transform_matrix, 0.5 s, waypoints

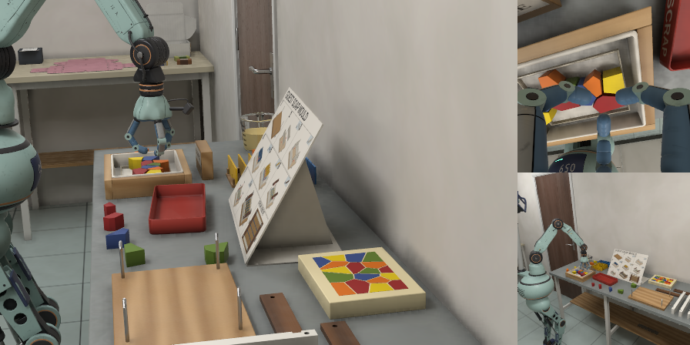R 384 -246 87, -2 1 -100, -75 -67 1, 33, tips 0 -25 132, 21 12 132, -21 12 132. Base. Camera 186 -2310 586, 21 94 -26, 97 -23 -3
matrix: 0.665 -0.746 -0.018 0.384 -0.746 -0.665 0.011 -0.246 -0.020 0.006 -1.000 0.087; gripper: 0.033; thumb: 0.000 -0.025 0.132; index: 0.021 0.012 0.132; middle: -0.021 0.012 0.132
base: 0.000 0.000 0.000

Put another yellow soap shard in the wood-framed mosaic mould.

matrix: 0.991 -0.133 -0.013 0.408 -0.133 -0.991 0.014 -0.181 -0.015 -0.012 -1.000 0.087; gripper: 0.029; thumb: 0.000 -0.023 0.132; index: 0.018 0.010 0.131; middle: -0.019 0.011 0.131
